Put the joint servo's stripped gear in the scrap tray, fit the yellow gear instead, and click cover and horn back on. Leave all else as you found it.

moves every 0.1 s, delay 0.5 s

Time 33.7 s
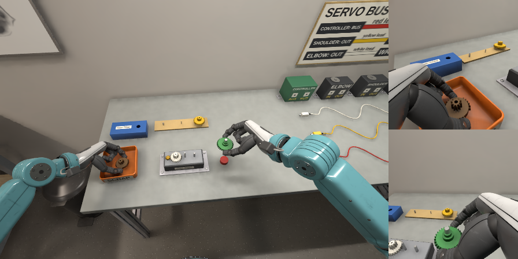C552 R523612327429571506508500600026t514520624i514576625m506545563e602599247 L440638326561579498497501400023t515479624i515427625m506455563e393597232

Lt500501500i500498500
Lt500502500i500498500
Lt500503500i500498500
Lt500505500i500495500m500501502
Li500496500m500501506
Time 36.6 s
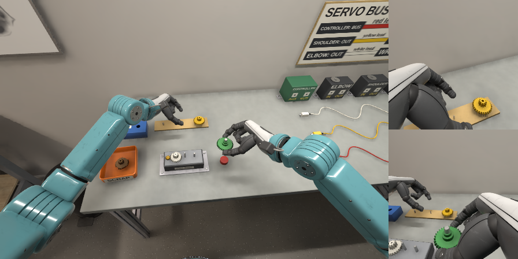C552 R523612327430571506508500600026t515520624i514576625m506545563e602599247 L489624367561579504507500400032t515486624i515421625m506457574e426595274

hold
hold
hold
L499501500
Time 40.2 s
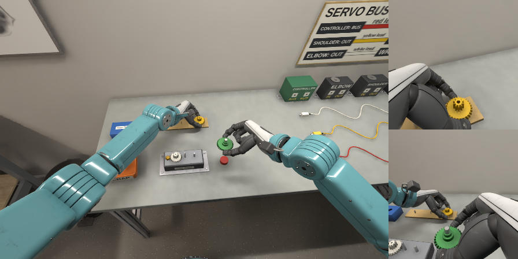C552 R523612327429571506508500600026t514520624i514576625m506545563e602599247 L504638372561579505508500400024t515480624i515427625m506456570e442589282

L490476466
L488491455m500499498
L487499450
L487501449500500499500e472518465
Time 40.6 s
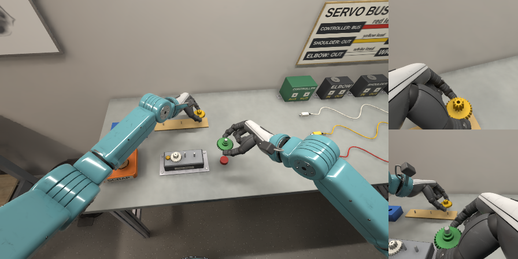C552 R523612327429571506508500600026t514520624i514576625m506545563e602599247 L504626371561579505509500400024t515480624i515427625m506456566e439589282

L486501450
L487502451499500500500
L489503458
L492505467
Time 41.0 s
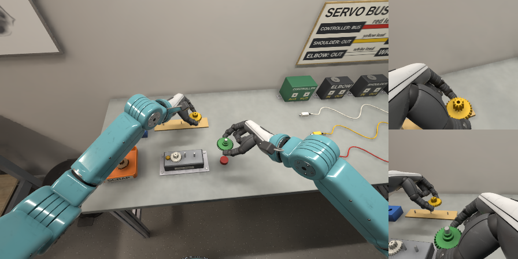C552 R523612327429571506508500600026t514520624i514576625m506545563e602599247 L499618356561579506510500401024t515480624i515427625m506456564e429595274

L495510480
L498513491
L500509498
hold
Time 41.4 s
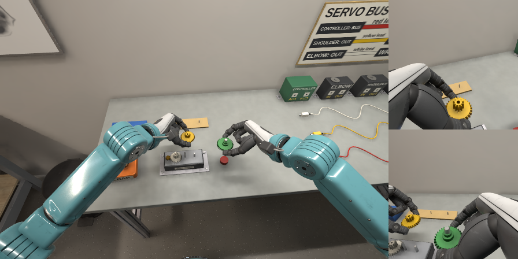C552 R523612327429571506508500600026t514520624i514576625m506545563e602599247 L493618335561579507511500401024t515480624i515427625m506455563e419602259

L500500500
hold
hold
L500501501500499500500
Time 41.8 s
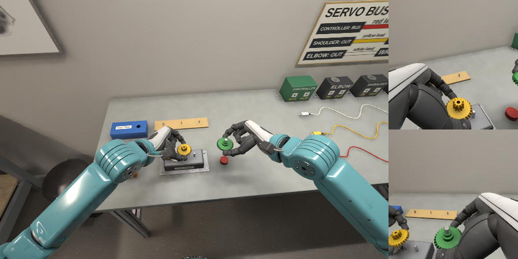C552 R523612327429571506508500600026t514520624i514576625m506545563e602599247 L491622328561579506511500401024t515480624i515427625m506455563e415605251

L501502502500498500500
L501504501
L500505500
L499506500
L499506500
L500506500
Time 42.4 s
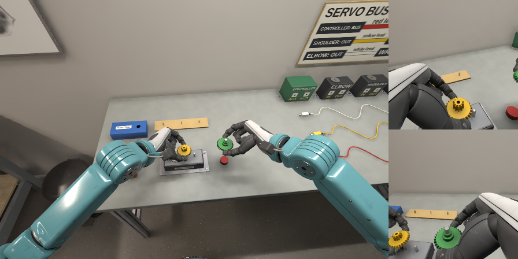C552 R523612327429571506508500600026t514520624i514576625m506545563e602599247 L491622328561579507511500401024t515480624i515427625m506455563e415605250

L500506500
L500506500
L500506500
L500506500
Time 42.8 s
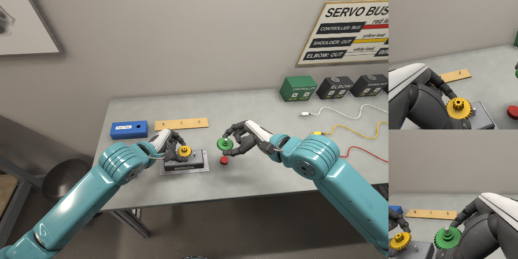C552 R523612327429571506508500600026t514520624i514576625m506545563e602599247 L492624329561579507512500401024t515480624i515427625m506455563e416605250

L500506500
L500505500
L500505500
Lt500484497
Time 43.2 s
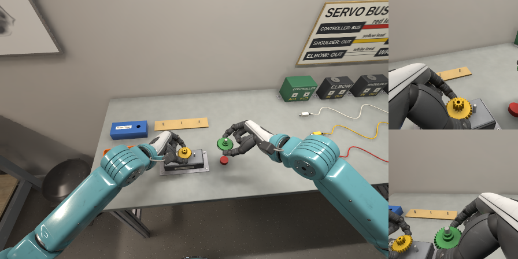C552 R523612327429571506508500600026t514520624i514576625m506545563e602599247 L492627329561579507512500401024t515480624i515427625m506455563e416606249

hold
hold
Lt500492499i501508499
Lt501500500i500501500
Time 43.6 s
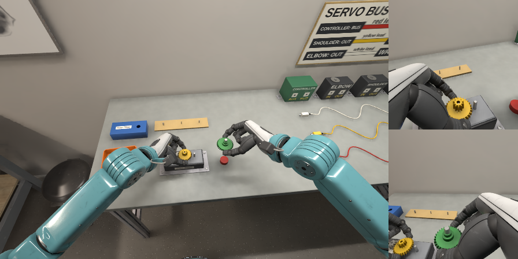C552 R523612327429571506508500600026t514520624i514576625m506545563e602599247 L492629329561579507512500401024t515480624i515427625m506455563e416606248

Lt500501500i500499500
L500501500t500501500i500498500
Lt500502500i500498500
Lt500502500i500498500
Lt500508500i500492500m500501504
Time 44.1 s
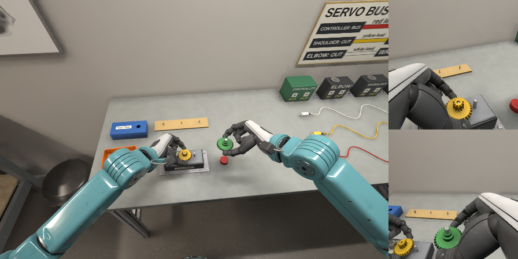C552 R523612327429571506508500600026t514520624i514576625m506545563e602599247 L492630329561579507512500401025t515481624i515426625m506455563e416606248

Lt500512500i500487500m500501507
Lt500513500i500487500m500502507
Lm500500506
Lm500500504
Lm500499503
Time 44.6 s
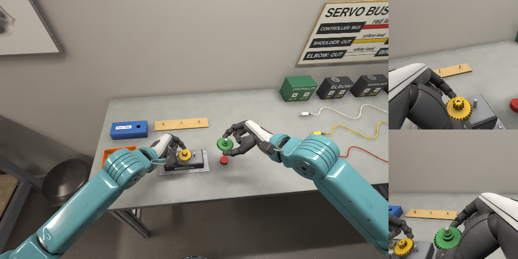C552 R523612327429571506508500600026t514520624i514576625m506545563e602599247 L492630329561579507512500401029t515483624i515424625m506455563e416606248

L498494500i501499500
L496483499m500500501
L487473503500500499500e486492508
L475469509e476486511
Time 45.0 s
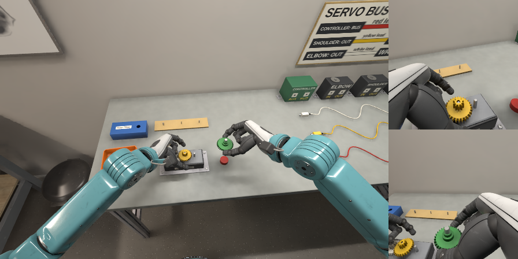C552 R523612327429571506508500600026t514520624i514576625m506545563e602599247 L492630329561579507512500401048t515496625i514410625m506457571e416606248

L464475516500501498500e470483510
L456488521e468481506
L452497524500501498500
L451499525
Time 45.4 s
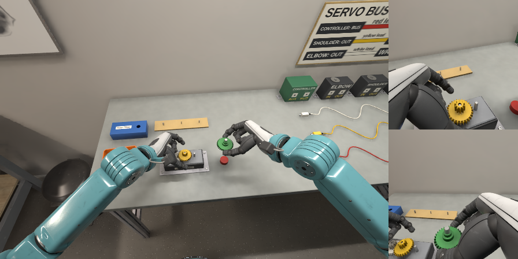C552 R523612327429571506508500600026t514520624i514576625m506545563e602599247 L491627328561579507512500401051t515498624i515409625m506456574e415606248

R494501501 L451499526501500499500
R483504502499500500500 L451499526501500499500
R470506502 L451501526500500498500
R459508502 L451504525500501498500
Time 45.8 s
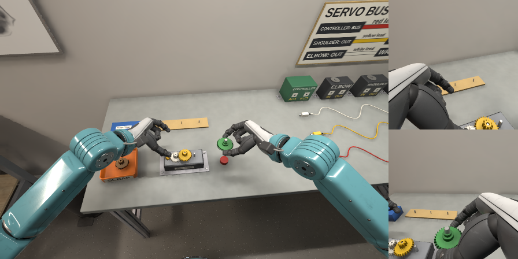C552 R523612327429571506508500600026t514520624i514576625m506545563e602599247 L477617335563578507512500401051t515498624i515409625m506457574e404599252

R460509503 L454507524
R470512502 L457511522500500499500
R482514501 L465512517500500499500
R489514501 L476510511
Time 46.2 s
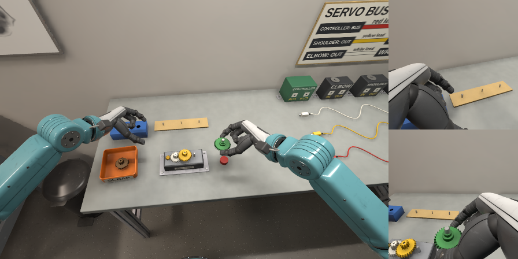C552 R520613328429571505508500600026t514520624i514576625m506545563e599601249 L456617346564576507511500401051t515498624i515409625m506457574e393590254

R493511501 L486507506
hold
L499501501
hold
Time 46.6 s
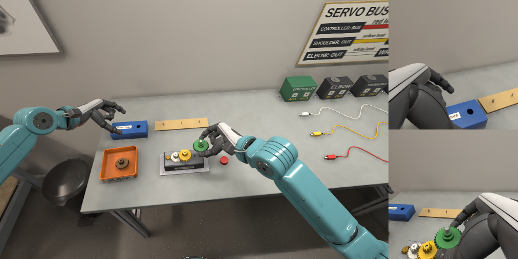C552 R505617329429571505508501600026t514520624i514576625m506545563e585607252 L436620356566575506510500400051t515498624i515409625m506457574e390585258

hold
hold
hold
R500502500500498501500
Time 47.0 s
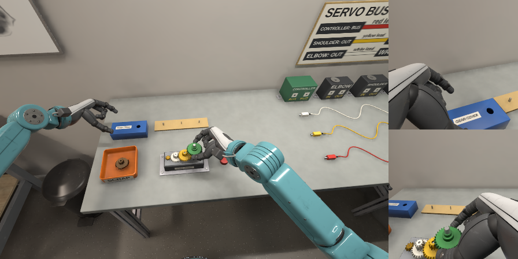C552 R501621329429571505508501600026t514520624i514576625m506545563e582608251 L429623359567574506509500400051t515498624i515409625m506457574e391585260

R500503501500496502500
R500504502500496501500
R500504501
R500505500
R500506499
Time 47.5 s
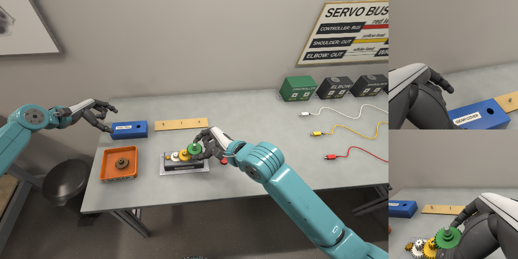C552 R501621329429571505508501600026t514520624i514576625m506545563e582608251 L429623359566574506510500400051t515498624i515409625m506457574e391585260

R500505500
R500505500
R500506500
R500506500
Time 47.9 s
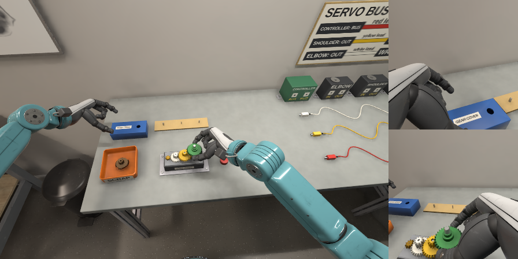C552 R501623329428570502503501600026t514520624i514576625m506545563e584607252 L429623359566574506510500400051t515498624i515409625m506457574e391585260

R500505500
R500505500
hold
hold
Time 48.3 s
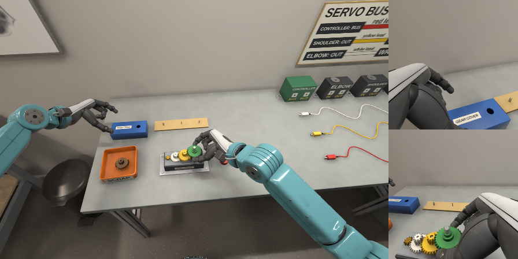C552 R501625329428570502503501600026t514520624i514576625m506545563e584608251 L429623359566574506510500400051t515498624i515409625m506457574e391585260

hold
Rt501510498i502491499
Rt500499500i500499500
Ri500501500
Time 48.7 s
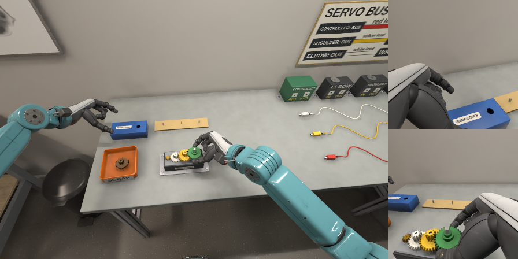C552 R501628329428570502503501600026t514520624i514576625m506545563e584608251 L429623359566574506510500400051t515498624i515409625m506457574e391585260

Rt500499500i499501500
Rt500499500i500502500
Rt500498500i500503500
Rt500490500i500509500m500499504
Ri500507500m500499507
Rt501493500i501504500m500498507
Rm500500506
R501495499500501500500m500500504 L504503501
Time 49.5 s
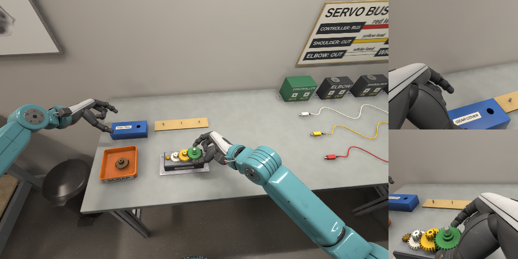C552 R501628329428570502503501600029t515517624i514578625m506545563e584608251 L429623359566574506510500400051t515498624i515409625m506457574e391585260

R503486499500502500500m500501503 L512508502
R511478498500503500500t500501500 L518513502
R522473498500505500500m500500501e514496497 L519517501500501500500
R533479497500507500500e523493492 L516517501
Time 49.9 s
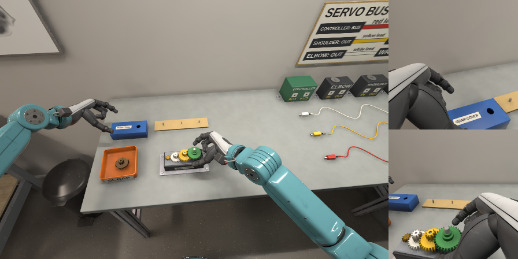C552 R501628329428570502503501600041t515508624i515586625m506543569e584608251 L429623359566574506510500400051t515498624i515409625m506457574e391585260

R541492497500507499500 L511516501
R545504497500506499500 L507514501
R546511498500506500500 L504513500
R541517498500506500500 L503510500
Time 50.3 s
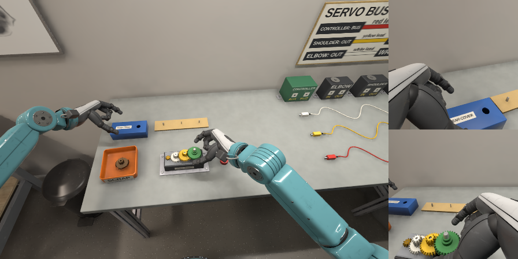C552 R503622329428570504506501600042t516508624i515585625m506544573e584608250 L433626360567574506510500400051t515498624i515409625m506457574e394586261

R532524498500505499500 L501505500
R522525499500504499500
R514519500500504500500
R507512500
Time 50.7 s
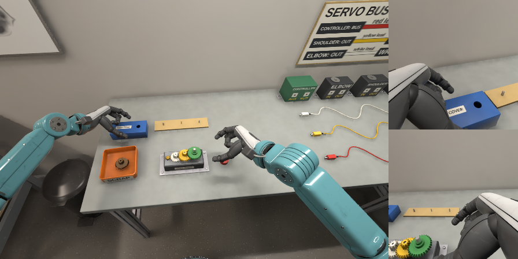C552 R520618328430570511516500599041t515508624i515585625m506543574e596604244 L438632360567574506509500400051t515498624i515409625m506457574e397589262

hold
R500501500
hold
hold
